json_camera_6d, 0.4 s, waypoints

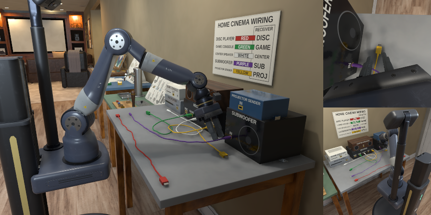R 216 108 907, 35 93 -11, -71 19 -67, 31. Base. Camera 420, -1 -96 -26
{"arm": {"position": [0.216, 0.108, 0.907], "rotation": [0.606, -0.313, -0.731, -0.715, 0.189, -0.673], "gripper": 0.031}, "base": [0.000, 0.000, 0.000]}

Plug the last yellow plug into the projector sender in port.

{"arm": {"position": [0.221, 0.121, 0.895], "rotation": [0.316, -0.266, -0.911, -0.931, 0.097, -0.351], "gripper": 0.031}, "base": [0.000, 0.000, 0.000]}
